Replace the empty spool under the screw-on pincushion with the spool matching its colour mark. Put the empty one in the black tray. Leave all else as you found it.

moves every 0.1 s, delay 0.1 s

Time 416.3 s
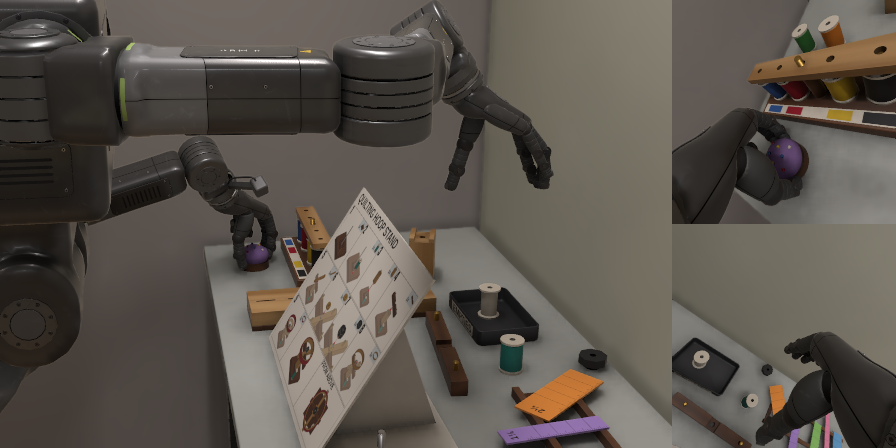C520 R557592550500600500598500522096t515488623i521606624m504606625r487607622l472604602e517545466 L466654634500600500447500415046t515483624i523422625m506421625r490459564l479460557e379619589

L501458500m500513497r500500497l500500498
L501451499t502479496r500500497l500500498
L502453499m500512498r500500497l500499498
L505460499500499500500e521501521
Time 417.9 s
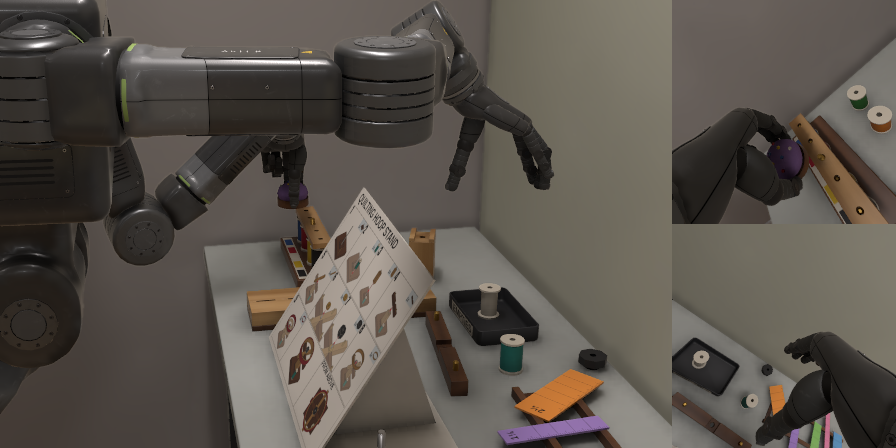C520 R557593550500600500598500522096t515488623i521606624m504606625r487607622l472604602e517545466 L486625635500600500511500401045t515483624i524423625m506422625r490457556l478458551e427624588

L517500498500483500500e534491481
L513504499501485500500e524492487
L507511500501491500500e508497496
L503515500e497501499
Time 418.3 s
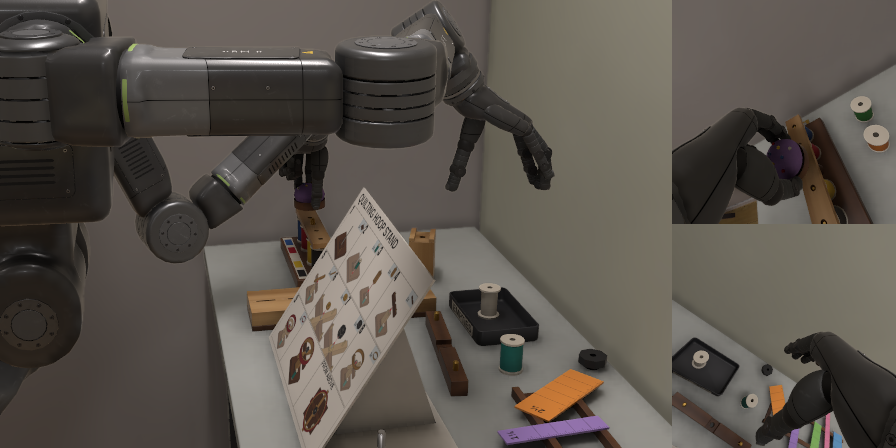C520 R558593550500600500598500522096t515488623i521606624m504606625r487607622l472604602e517545466 L492626635500600500534500406045t515483624i524423625m506422625r490457556l478458551e441620580

L500511499e495502500
L499504499500500500500
hold
hold
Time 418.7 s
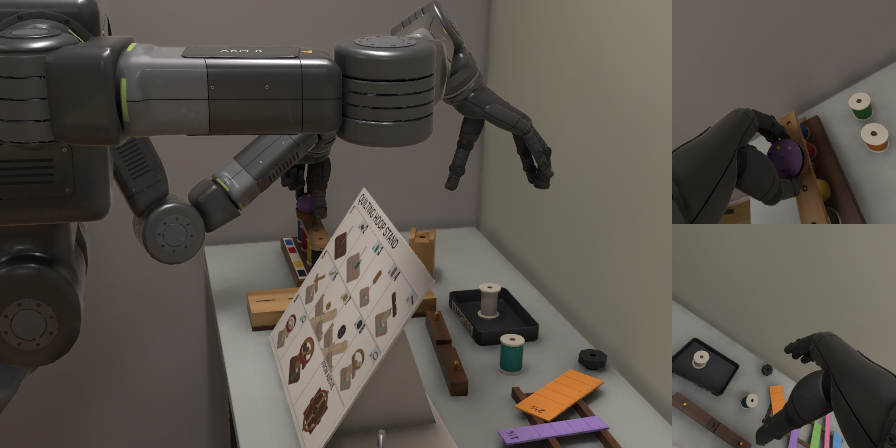C520 R557592550500600500598500522096t515488623i521606624m504606625r487607622l472604602e517545466 L493630635500600500535500406045t515483624i524423625m506422625r490457556l478458551e440621579

hold
L499499499
L498501500
L498504500
L499505499
L500504499
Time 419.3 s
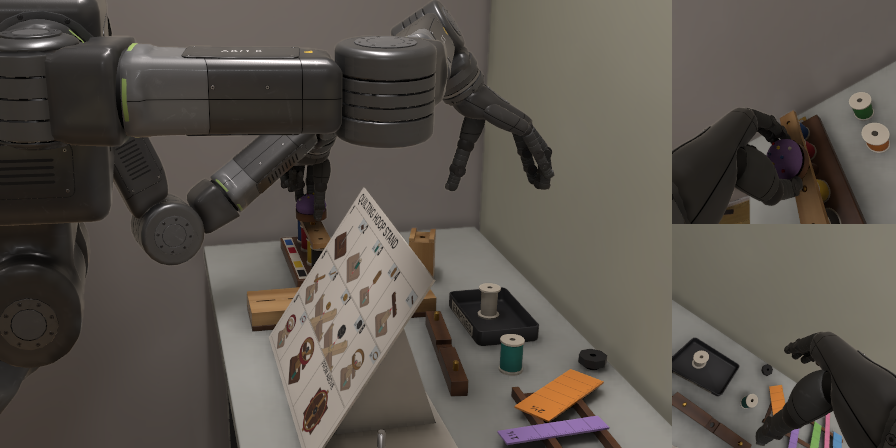C520 R557593550500600500598500522096t515488623i521606624m504606625r487607622l472604602e517545466 L493631635500600500535500406045t515483624i524423625m506422625r490457556l478458551e440621579

L499499499
L499498499
hold
hold
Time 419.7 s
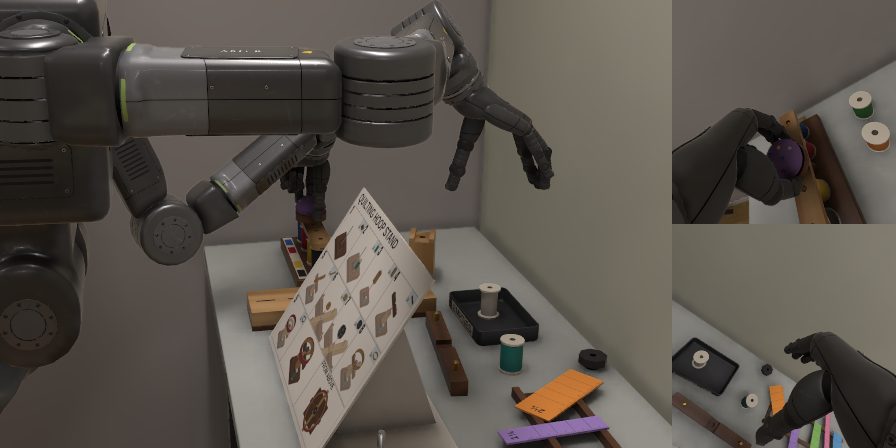C520 R557593550500600500598500522096t515488623i521606624m504606625r487607622l472604602e517545466 L492632635500600500535500406045t515483624i524423625m506422625r490457556l478458551e439621579

hold
hold
L498499498
L497500498
L498500500
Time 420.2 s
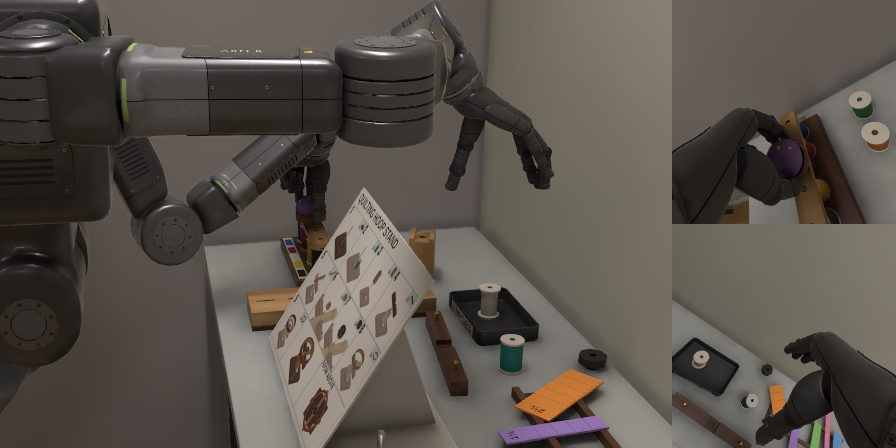C520 R557593550500600500598500522096t515488623i521606624m504606625r487607622l472604602e517545466 L492632635500600500535500406045t515483624i524423625m506422625r490457556l478458551e439621579

L499500502
L500500503
L501500502
L503500501
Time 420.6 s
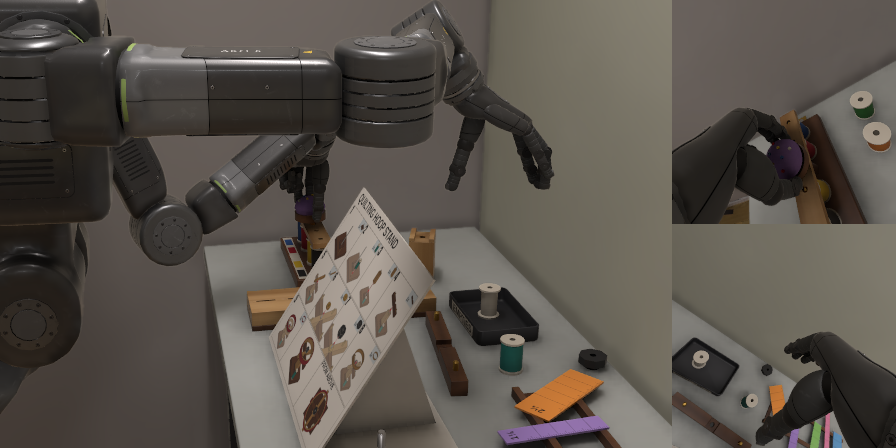C520 R557593550500600500598500522096t515488623i521606624m504606625r487607622l472604602e517545466 L492632635500600500535500406045t515483624i524423625m506422625r490457556l478458551e439621579

L503500499
L502500498
L501500496
L500500496e498501501
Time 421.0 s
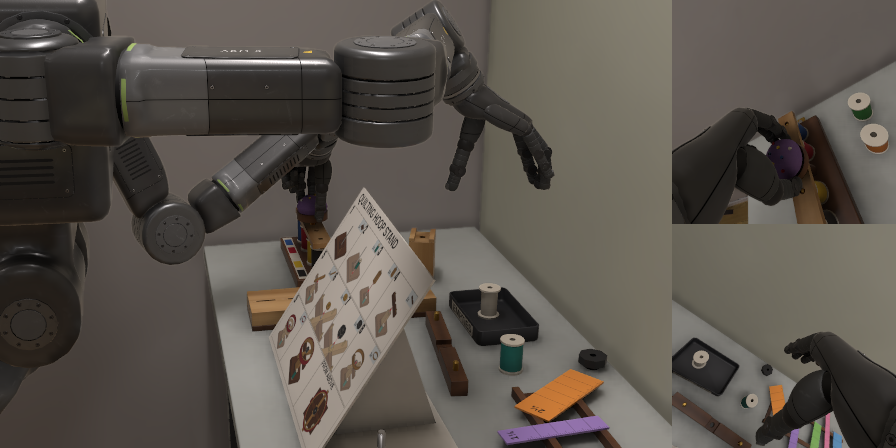C520 R557593550500600500598500522096t515488623i521606624m504606625r487607622l472604602e517545466 L493632635500600500535500406045t515483624i524423625m506422625r490457556l478458551e440621579

L499500496e496501504
L497499497e496501504
L496498498
L496498499
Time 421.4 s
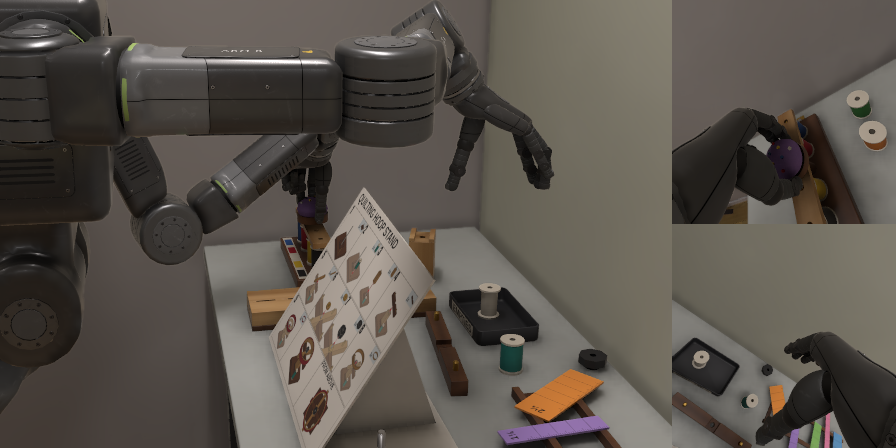C520 R557593550500600500598500522096t515488623i521606624m504606625r487607622l472604602e517545466 L493632634500600500535500406045t515483624i524423625m506422625r490457556l478458551e439621580

L496499500
L498499501
L500499501t499479495
hold
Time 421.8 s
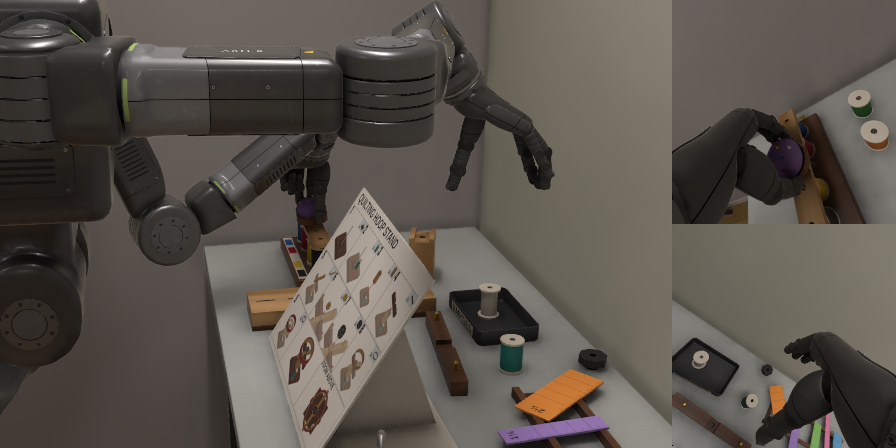C520 R558593550500600500598500522096t515488623i521606624m504606625r487607622l472604602e517545466 L493632634500600500535500406045t517483625i524423625m506422625r490457556l478458551e438621580

hold
hold
L499499499
L500501499
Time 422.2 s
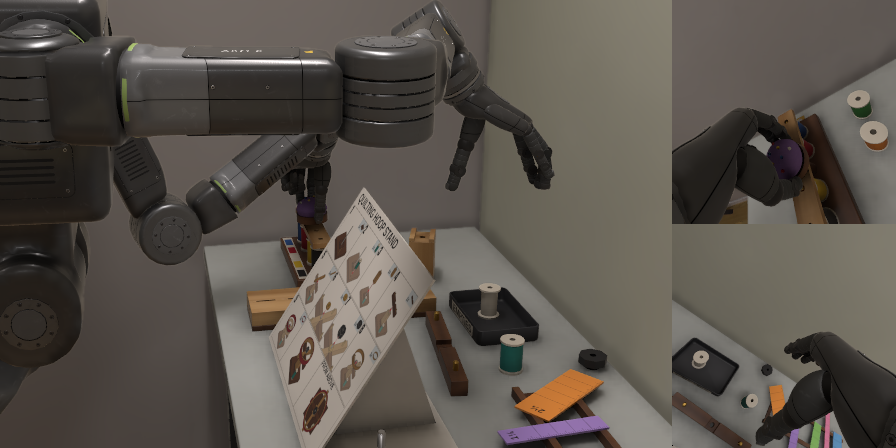C520 R557593550500600500598500522096t515488623i521606624m504606625r487607622l472604602e517545466 L493632635500600500535500406045t515483624i524423625m506422625r490457556l478458551e439621581

L500502499
L500503499
L500503499
L499504499
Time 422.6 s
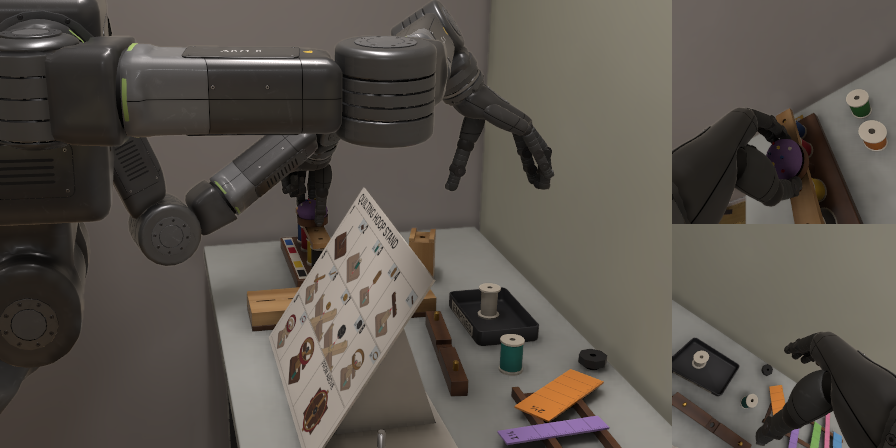C520 R557593550500600500598500522096t515488623i521606624m504606625r487607622l472604602e517545466 L493634635500600500535500406045t515483624i524423625m506422625r490457556l478458551e439621580

L499498499
L499498499
hold
hold
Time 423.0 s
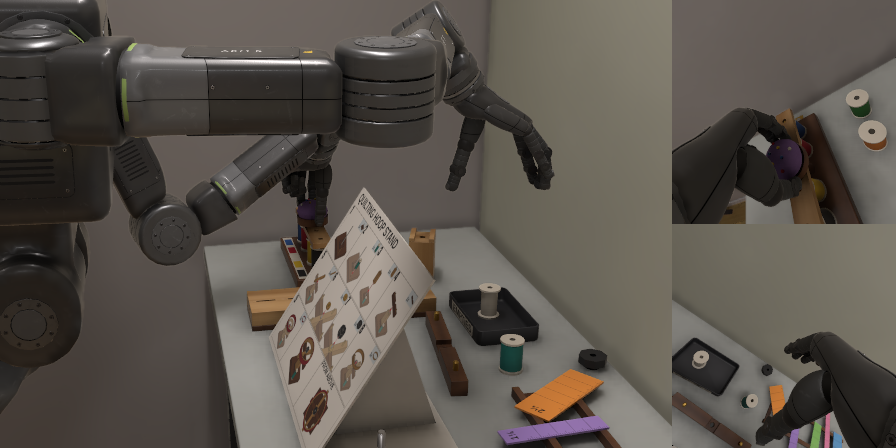C520 R558593550500600500598500522096t515488623i521606624m504606625r487607622l472604602e517545466 L493634635500600500535500406045t514483624i524423625m506422625r490457556l478458551e439621580

hold
hold
L499499499499522500500t502479496m500512497
L499499498499544500500
L498499499500555499500e445509532
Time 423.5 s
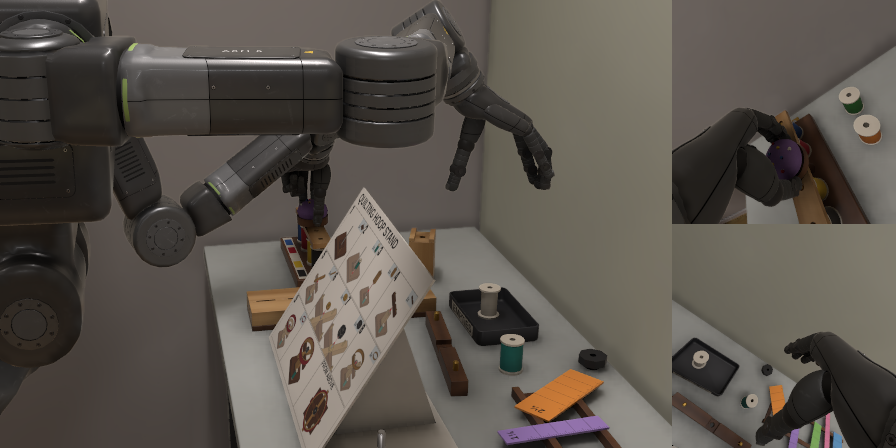C520 R558593550500600500598500522096t515488623i521606624m504606625r487607622l472604602e517545466 L493634635499600500516500401045t515483624i524423625m506422625r490457556l478458551e436622581

L499499499500556499500e439501551
L499499499500556500500e442493554
L499500499499556500500e447485554
L499500499499556499500
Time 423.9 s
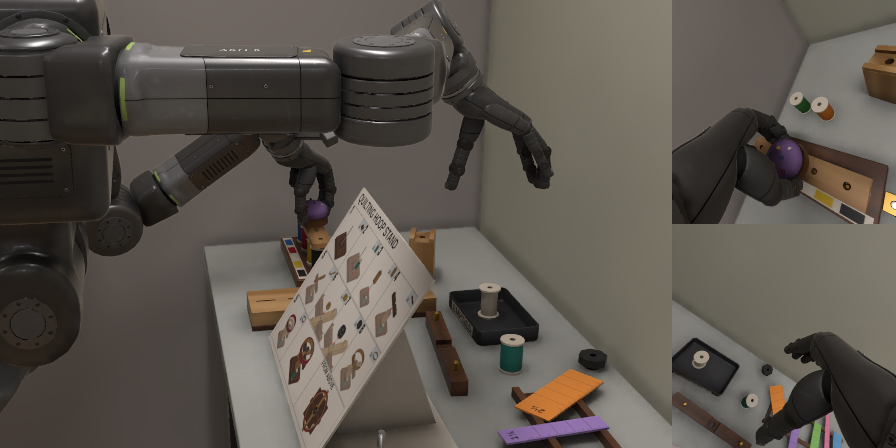C520 R557592550500600500598500522096t515488623i521606624m504606625r487607622l472604602e517545466 L493634634499600501441500419045t516483624i524423625m506422625r490457556l478458551e413623597

L499500498499556499500
L499500499499556500500
L499500499499556500500
L499500499499555500500e497470540
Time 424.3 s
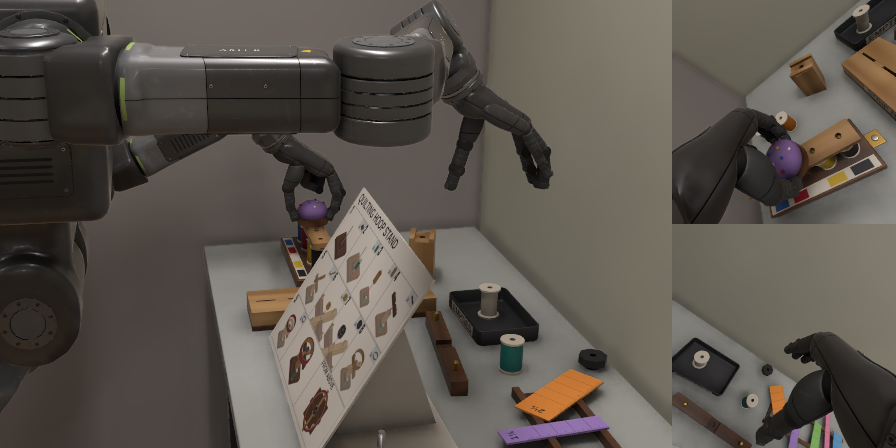C520 R557592550500600500598500522096t515488623i521606624m504606625r487607622l472604602e517545466 L492634634499600501401499485045t515483624i523424625m506422625r490457556l478458551e398613617

L499499500499551500500
L500497499499534499500
L500496499
hold
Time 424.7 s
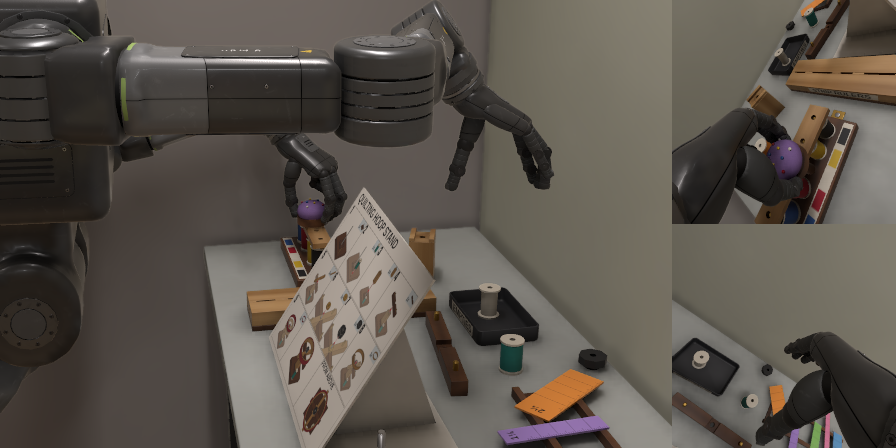C520 R557593550500600500598500522096t515488623i521606624m504606625r487607622l472604602e517545466 L492634635500600500410500543045t515484624i523424625m506423625r490457556l478458551e398602631

L500496499500500500500
hold
hold
L499498499
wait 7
Lt500484497i499506499m500507498
Lt500495500i500502500m500502500
Lt500501500i500499500m500499500
Lt500501500i500499500m500499500
L499499499t500502500i500498500m500498500
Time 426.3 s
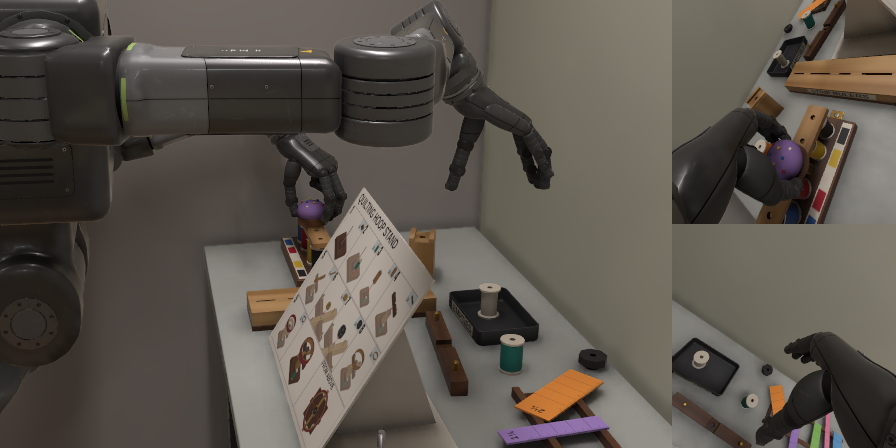C520 R557593550500600500598500522096t515488623i521606624m504606625r487607622l472604602e517545466 L492633635500600500410500543048t515485625i524423626m506421625r490457556l478458551e399602631

Lt500502500i500498500m500498500
Lt500506500i500494500m500494500r500501502l500501501
Lt500509500i500490500m500491500r500501504l500501503
Ll501502506
Lt500504500r500501506
Ll500500502
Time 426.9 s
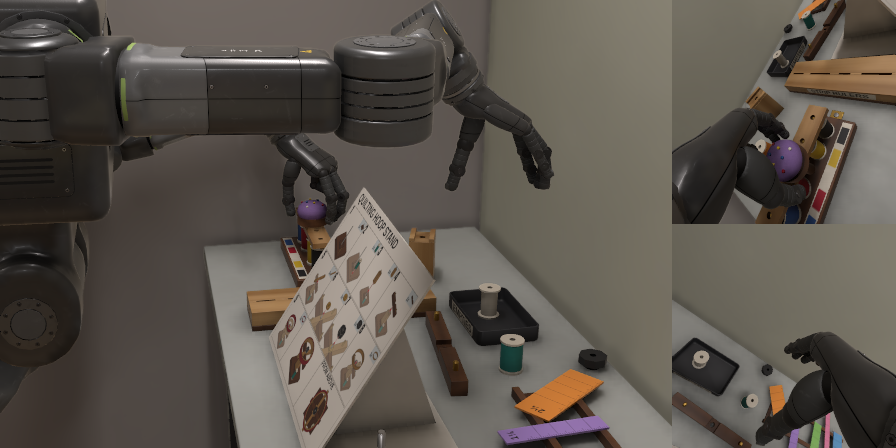C520 R557593550500600500598500522096t515488623i521606624m504606625r487607622l472604602e517545466 L492633635500600500410500543066t515494625i524413626m506412625r490458559l478460554e398602631

Lr500501505l500500502
L502498498r500500502
L512497494r500500502
L521496492500498500500m501500500l500500502
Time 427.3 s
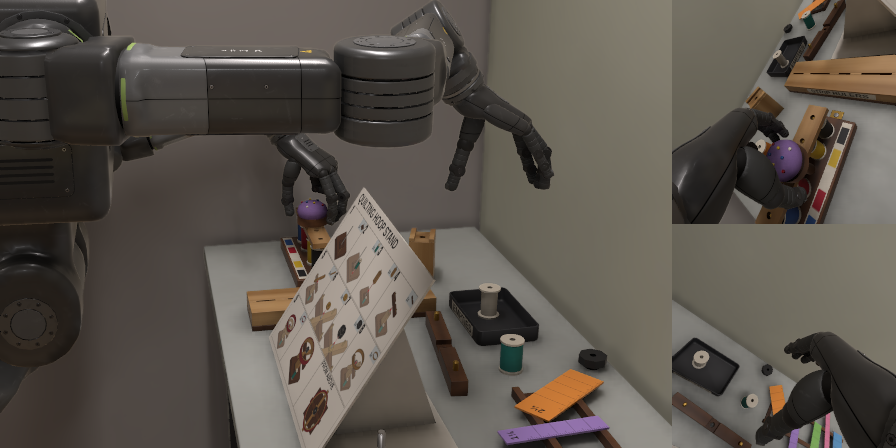C520 R557593550500600500598500522096t515488623i521606624m504606625r487607622l472604602e517545466 L492633634500600500410500543069t515495625i524411626m506411625r490460565l478461557e399602631

L522497499500493500500
L520498508500488500500t499494500
L522498509500486499500t497487501l501500501
L525499503500485499500t498484501
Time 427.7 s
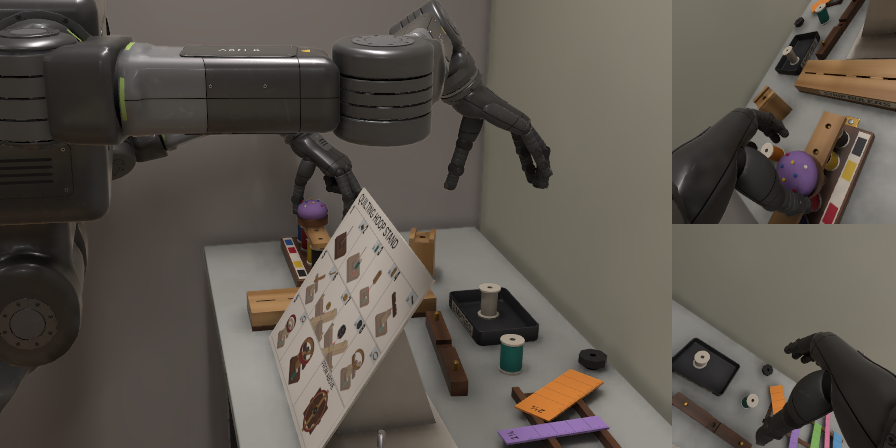C520 R557592550500600500598500522096t515488623i521606624m504606625r487607622l472604602e517545466 L499633636499600500406499535080t516506624i524411626m507411625r490460566l478461559e405603631

L524499493500485499500t504483501
L519499485500484500500t510484501
L507500480500484500500t514488501
L494500481500483500500t514496501
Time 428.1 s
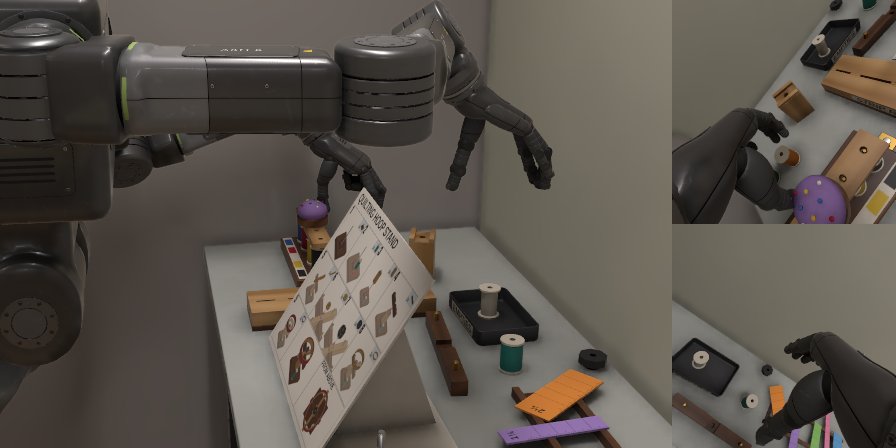C520 R558593550500600500598500521096t515488623i521606624m504606625r487607622l472604602e517545466 L509633636500600500401500516063t506490623i524411626m507411625r490460566l479461560e412605629

L483501488500484500500t510502501
L477502497500484500500t507507501
L477502506500484500500t502510500
L479502513501484500500t497514500
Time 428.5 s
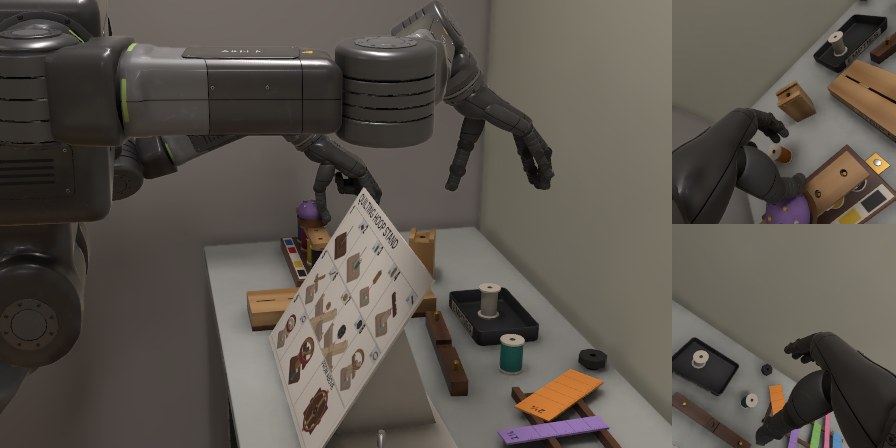C520 R557593550500600500598500522096t515488623i521606624m504606625r487607622l472604602e517545466 L505633630500600499400500493055t523481624i524411626m507411625r490460566l479461560e408609624

L484502519501485500500t494515500
L489502524501485500500t488513500
L496501527501485500500t484507500
L504501526501485500500t483499500
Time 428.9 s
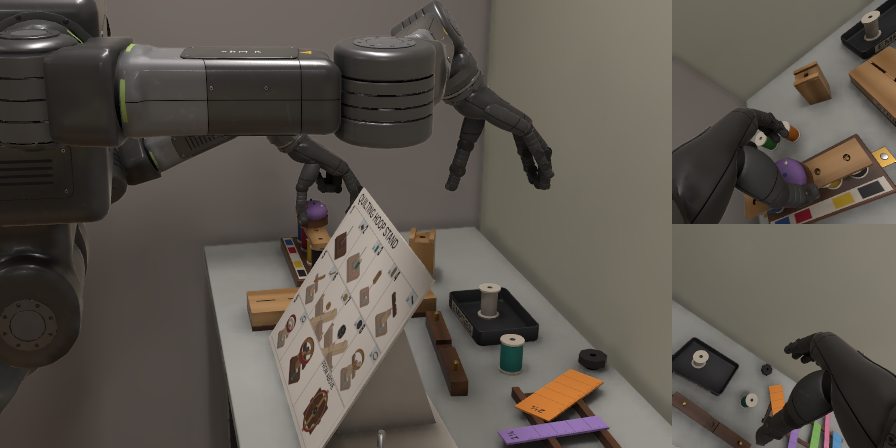C520 R557592549500600500598500522096t515488623i521606624m504606625r487607622l472604602e517545466 L499633636500600499404500471075t531501623i524411626m507411625r490460566l479461560e402611621

L513501524501485500500t482492501
L520501519501485499500t485485501
L524501507500485499500t496482501
L521501494500485500500t505485501
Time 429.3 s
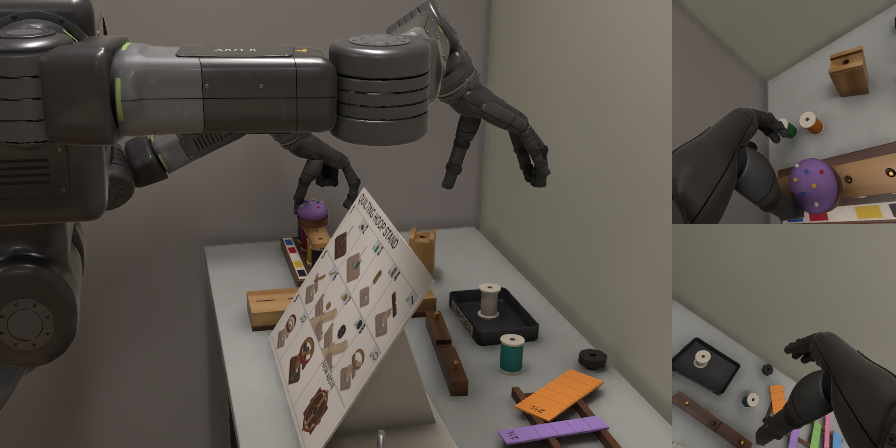C520 R556592550500600500598500522096t515488623i521606624m504606625r487607622l472604602e517545467 L500634645500600500412500452078t504505622i524411626m507411625r490460566l479461560e408612620

L511501483501484500500t510489501
L499501478501484499500t512495502
L487501479500484499500t513504502
L478503485500484500500t512514502
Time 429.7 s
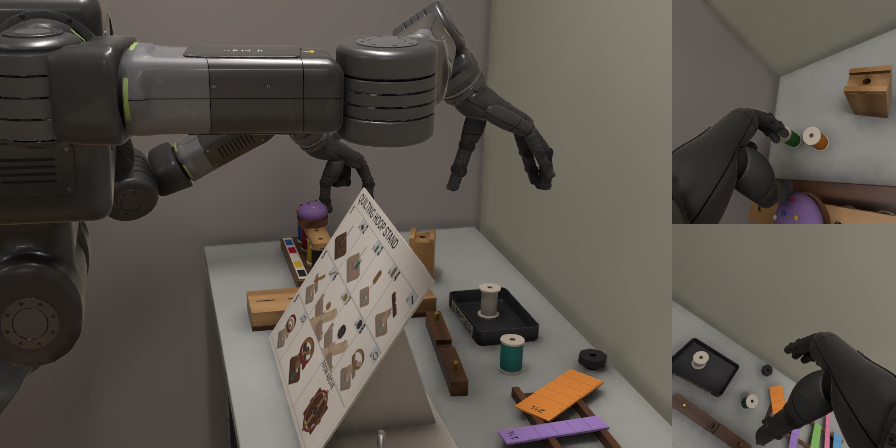C520 R558593550500600500598500522096t515488623i521606624m504606625r487607622l472604602e517545466 L507633642500600500424500435052t505478622i524411626m507411625r490460566l479461560e416615615

L473505493500484501500t507520501
L472504501500484501500t500522500
L474504510501484501500t494521500
L478503517501485501500t492514500
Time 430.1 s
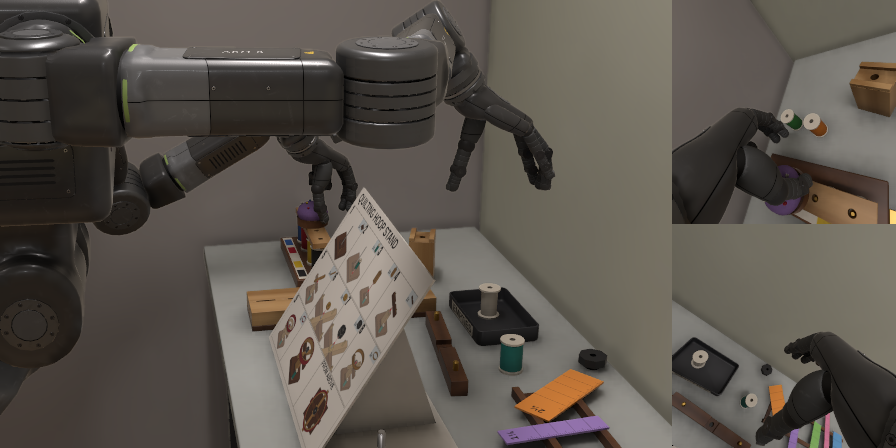C520 R558593549500600500598500521096t515488623i521606624m504606625r487607622l472604602e517545466 L499633638500600499441499420064t529491624i524411626m507411625r490460566l479461560e413619609

L485501522501485500500t490504500
L492500525501485500500t488497501
L500500527501485500500t488489501
L509500525501484500500t488481502
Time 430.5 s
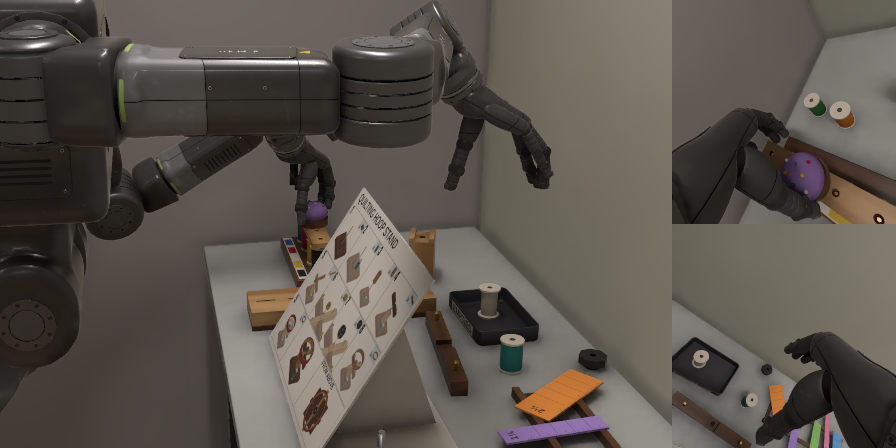C520 R557592549500600500598500522096t515488623i521606624m504606625r487607622l472604602e517545466 L492634644500600499459499409088t521515622i524411626m507411625r490460566l479461560e412619607

L518500515501484500500t500480502
L521500500501484500500t509485501
L515500485501483500500t513490501
L505501476501483500500t514499501
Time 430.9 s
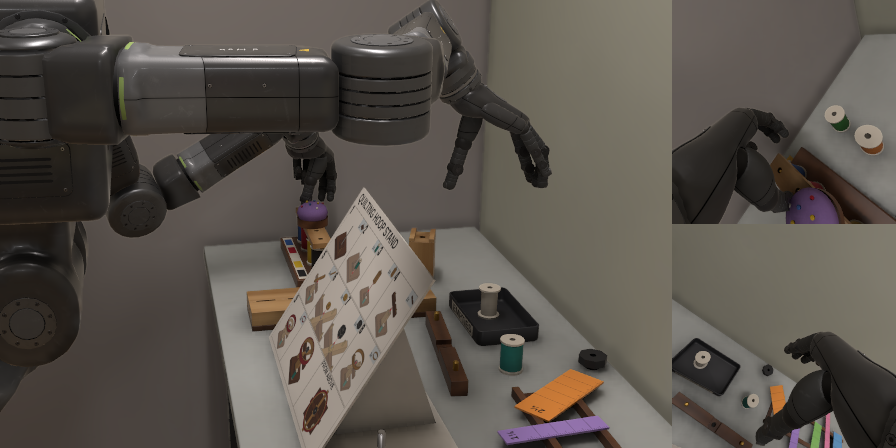C520 R557592551500600500598500522096t515488623i521606624m504606625r487607622l472604602e517545467 L496634652500600500479500402063t500489622i524411626m507411625r490460566l479461560e422618607

L495502473500484500500t513509502
L487504475500485500500t511520503
L480504479500485501500t505529503
L475506483500485502500t499537502
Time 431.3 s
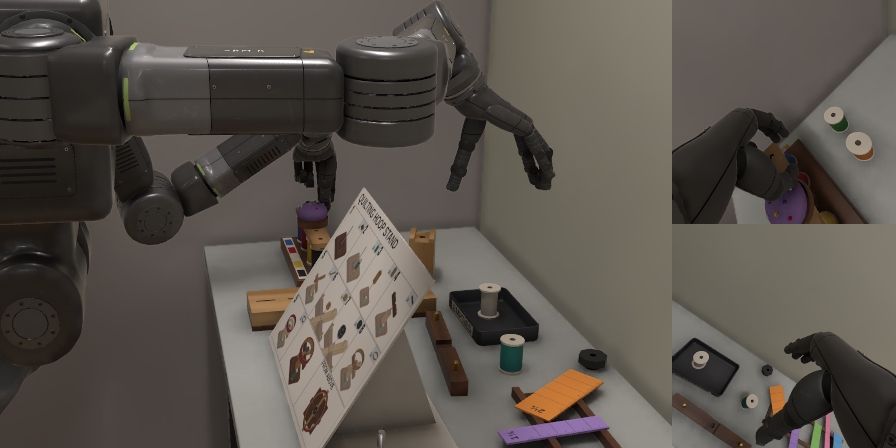C520 R558593550500600500598500522096t515488623i521606624m504606625r487607622l472604602e517545466 L497633645501600500501500400041t522468621i524411626m507411625r490460566l479461560e428620601

L472505490499485502500t493539500
L470504495500487502500t484535498
L469504493500492502500t477522498
L479501488t481504500e488506486
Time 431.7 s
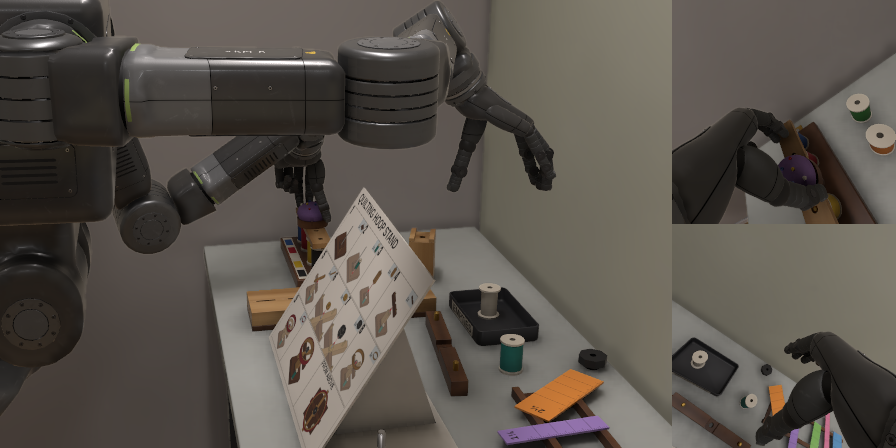C520 R558593549500600500598500521096t515488623i521606624m504606625r487607622l472604602e517545466 L489634641501600499523499403083t533510621i524411626m507411625r490460566l479461560e427622596

L508500484t491490502e510501485
L532499483t495483504
L529499490t499484503
L511499496
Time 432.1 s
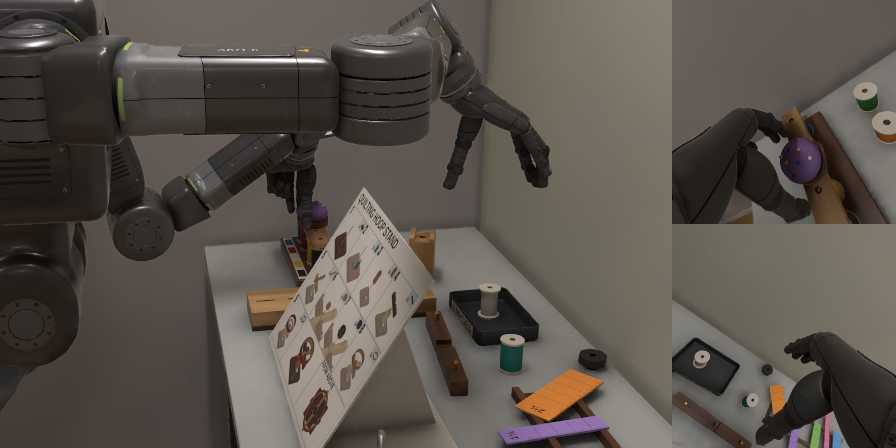C520 R557592550500600500598500522096t515488623i521606624m504606625r487607622l472604602e516545466 L490634635500600500525500403079t514505623i524411626m507411625r490460566l479461560e429622591

Lt501495500
hold
L498499499
hold
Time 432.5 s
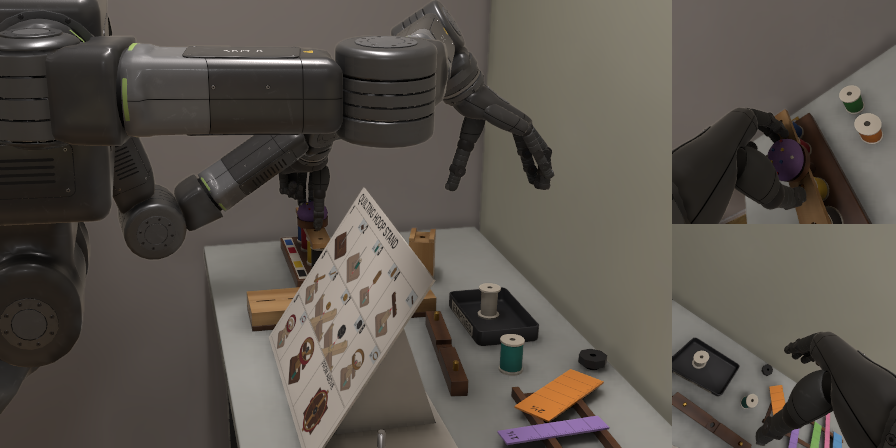C520 R557593550500600500598500522096t515488623i521606624m504606625r487607622l472604602e517545466 L493634635500600500525500403068t515495624i524411626m507411625r490460566l479461560e432622590

hold
L500500499
hold
hold
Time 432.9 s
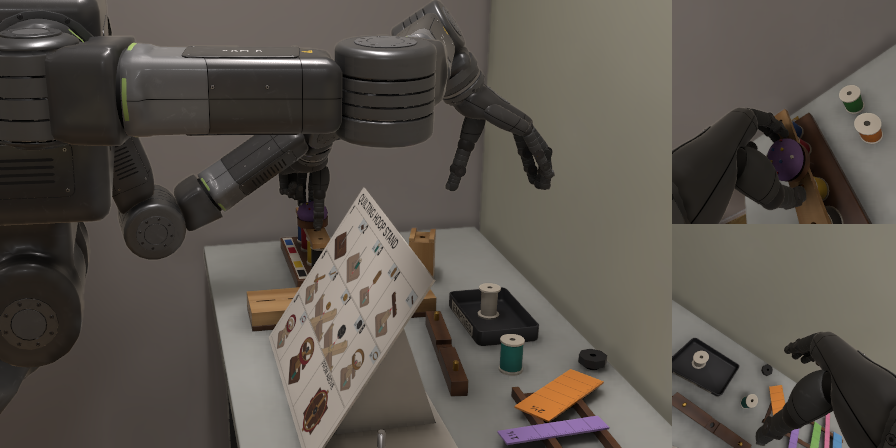C520 R558593550500600500598500522096t515488623i521606624m504606625r487607622l472604602e517545466 L493634635500600500525500403068t515495624i524411626m507411625r490460566l479461560e432622590

hold
Lt500499500m500501500
Lt500493500i500506500m500506500
Lt500488500i500511500m500512500
Lt500488500i500511500m500512500
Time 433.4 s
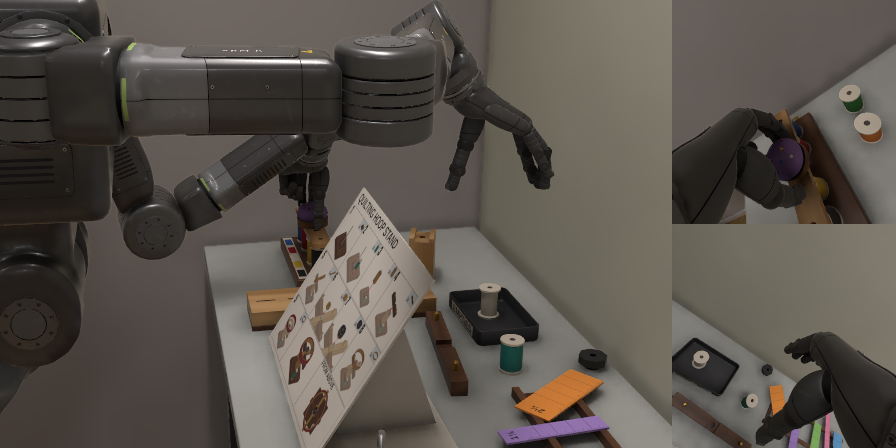C520 R557593550500600500598500522096t515488623i521606624m504606625r487607622l472604602e517545466 L493635635500600500525500403061t515491624i524415626m507415625r490460566l479461560e431622590

Lt500490500i500511500m500511500
Lt500496500i500501500m499502499r500500499l500500499
Lt501484497i499505499m499507497r500500497l500500497
Lt502472493i498510498m499512496
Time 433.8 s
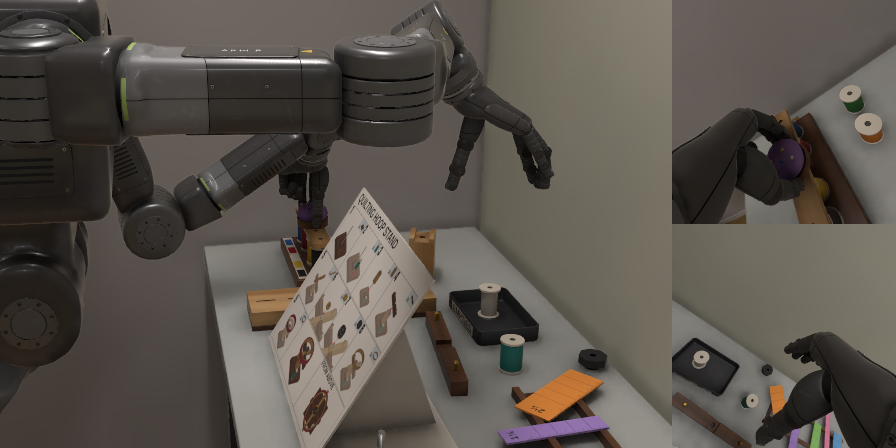C520 R557593550500600500598500522096t515488623i521606624m504606625r487607622l472604602e517545466 L493635635500600500525500403047t515484625i524422626m506421626r490460565l479461559e431622590

Lt502472493i499512498m500513496r500500497l501500497
Lt503470492i499517497m500518496r500500497l501499498
Ll501499498
Lr500500497l500500498
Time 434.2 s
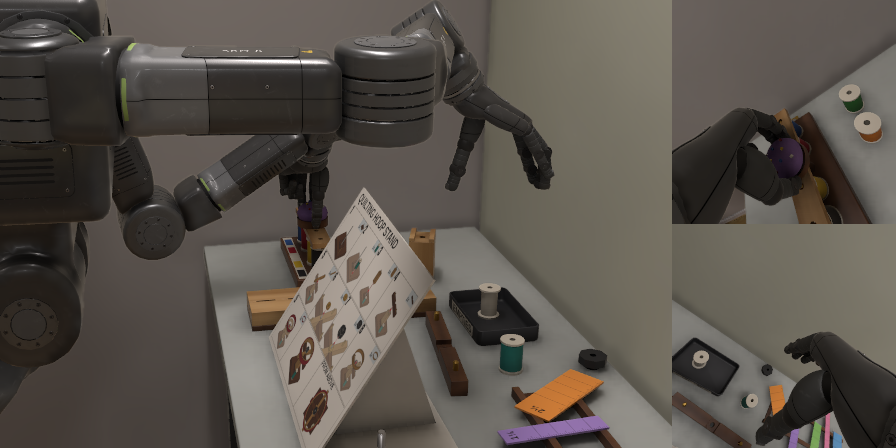C520 R557593550500600500598500522096t515488623i521606624m504606625r487607622l472604602e517545466 L493635635500600500525500403044t515481624i524423625m506422625r490460561l479460556e431622590

Lt503469491m500517495l500500498
Lr500499497l500500498
hold
Lr500499498l500499498
hold
Lr499499498
L499498499
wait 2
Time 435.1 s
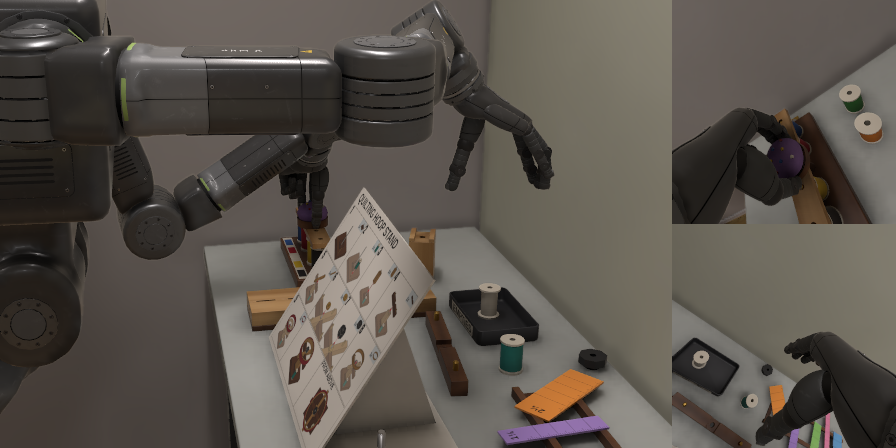C520 R557593550500600500598500522096t515488623i521606624m504606625r487607622l472604602e517545466 L493635635500600500525500403043t515482624i524423625m506422625r490458556l478459551e431622590

L499498499500512500500
L500498499500523500500
L500498499500529499500
L500498499500529499500t498469491r500499500
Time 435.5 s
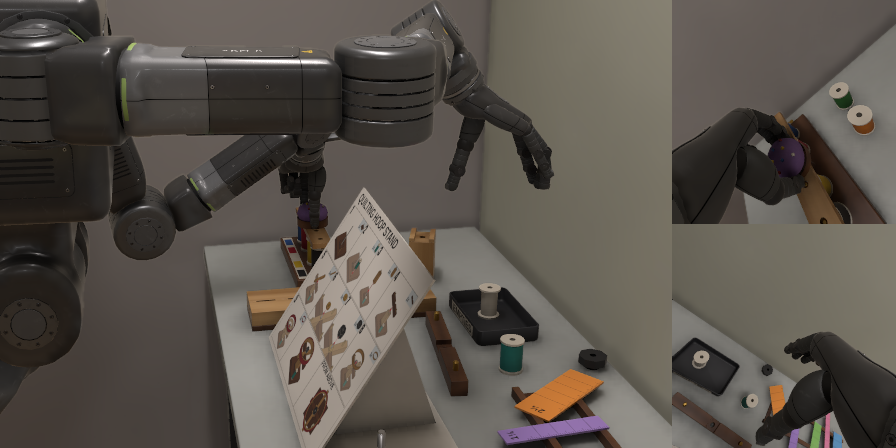C520 R557593550500600500598500522096t515488623i521606624m504606625r487607622l472604602e517545466 L492635635499600500506500400043t519482624i523423626m505423625r490458556l478459551e427622592

L500499499500497500500
Lt494469491m502515496
hold
hold
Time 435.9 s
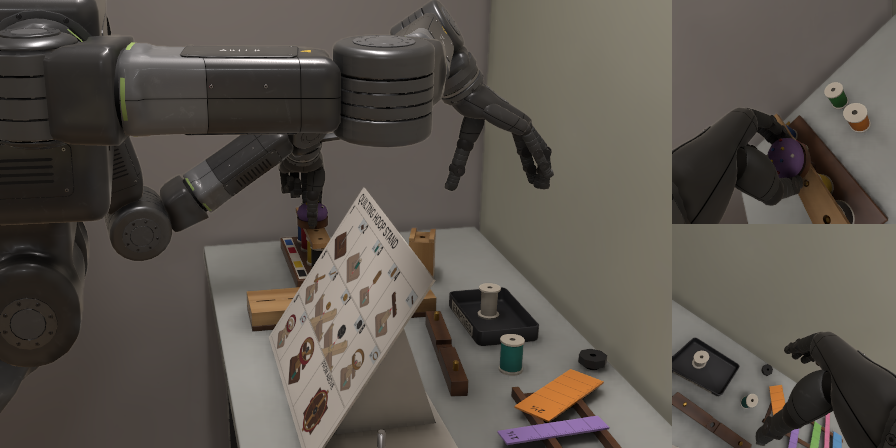C520 R558593550500600500598500522096t515488623i521606624m504606625r487607622l472604602e517545466 L492635635499600500504500400043t516482624i524423626m506423625r490457556l478459551e426623592

hold
Lt499475494i498513498m500513497
Lt499490498i499505499m500505499
L500499499500502500500t500501500i500499500m500499500
Lt500501500i500499500
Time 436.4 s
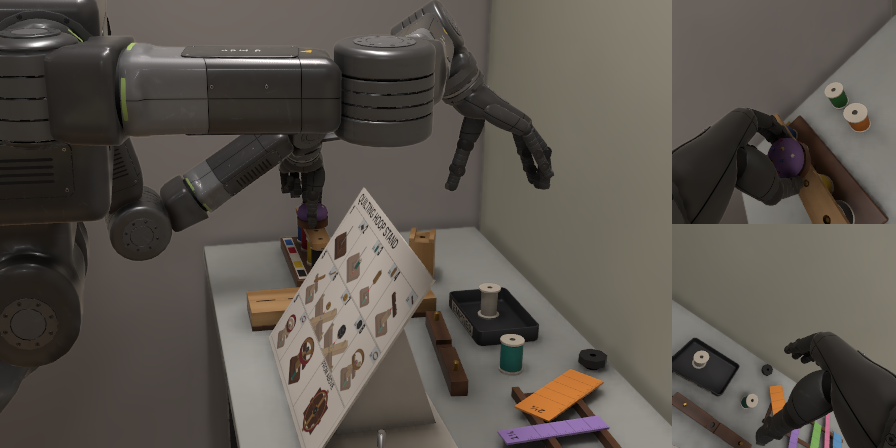C520 R557593550500600500598500522096t515488623i521606624m504606625r487607622l472604602e517545466 L492635635499600500504500400044t516482624i524423626m506422626r490457556l478459551e426623592

L499499499500501500500t500501500i500498500m500498500
L499499499500500500500t500501500i500498500m500498500
Lt500505500i500495500m500495500r500500501l500500501
L499497499t499511500i500491500m501490500r500501502
L499489499500502500500t499514500i500487500m501487500r500502506l500502505
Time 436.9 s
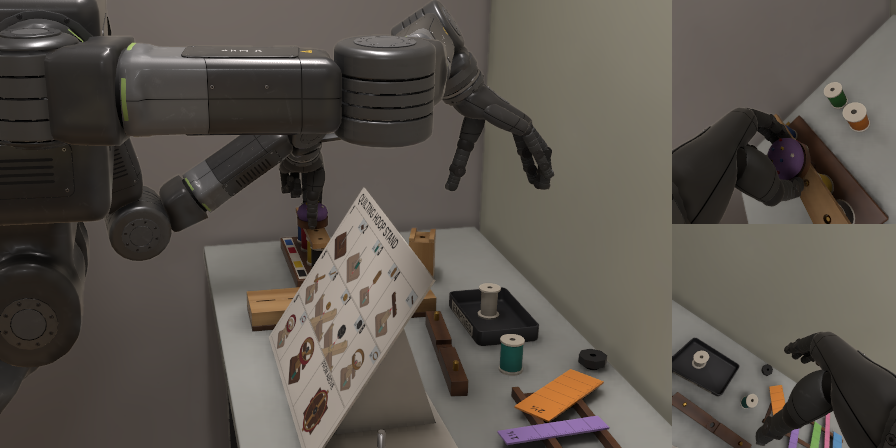C520 R557593550500600500598500522096t515488623i521606624m504606625r487607622l472604602e517545466 L492635635499600500503500400051t516485624i524419626m506418626r490457556l478459552e426623592

L499478499500505500500t499512500i500489500m500489500r500501504l500501503
L499467499501509499500i500495500m500495500
L498461499501511499500r500500502l501500502e510495510
L494463497500513500500e513498495
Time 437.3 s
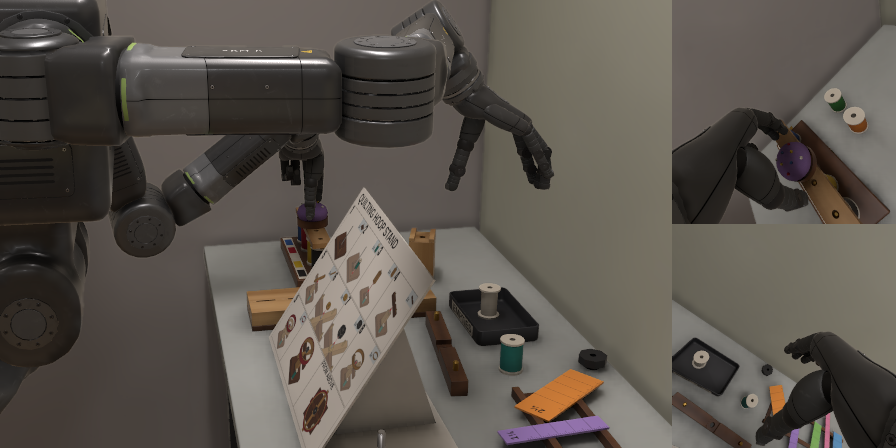C520 R557593550500600500598500522096t515488623i521606624m504606625r487607622l472604602e517545466 L492627634500600500496500400079t515500625i524406626m506405626r490459561l478460555e427622594

L490466494500514500500r500500502l500500502e516501480
L485471491500515500500r500500502l500500502e514502473
L482475489500515500500r500500502e512501471
L483480490500513500500r500500502e512500473
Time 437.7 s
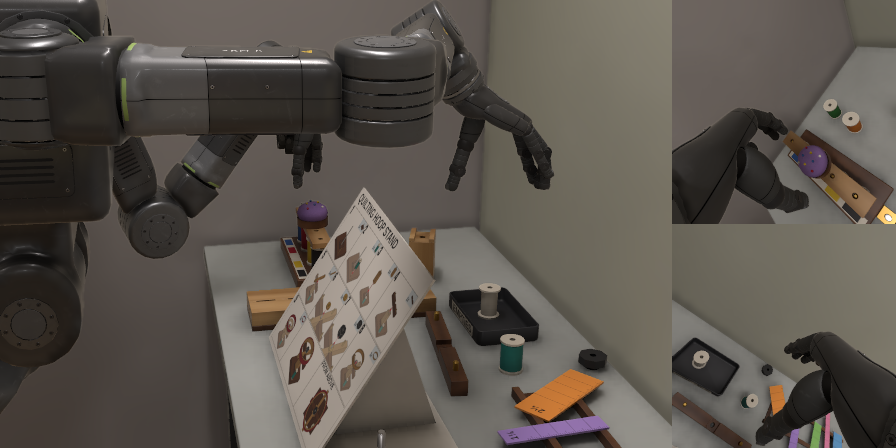C520 R557593550500600500598500522096t515488623i521606624m504606625r487607622l472604602e517545466 L489613633500600500477500403080t515501624i524406626m506405626r490459564l478460558e433622589

L486485492500510500500l501500501e512499478
L492491495r500501501e508499487
L497496498501502501500l500501501e504499495
Le501500500
